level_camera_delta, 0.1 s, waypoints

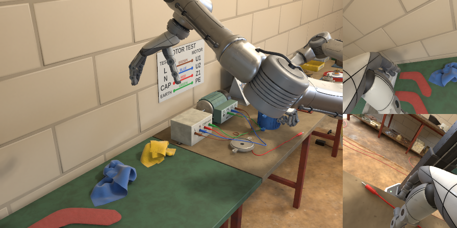R 547 758 1527, 8 99 10, 73 1 -68, 10, tips 17 32 122, 19 69 124, 7 47 80, -11 43 71. L -50 321 965, 0 100 0, 100 0 -7, 104, tips 9 10 133, 25 -112 135, 6 -113 135, -11 -113 131. Camera 833, -1 41 91, 100 2 0

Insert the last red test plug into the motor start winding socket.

R534523502499514499501t500500500m500501499r500500499 L499500499
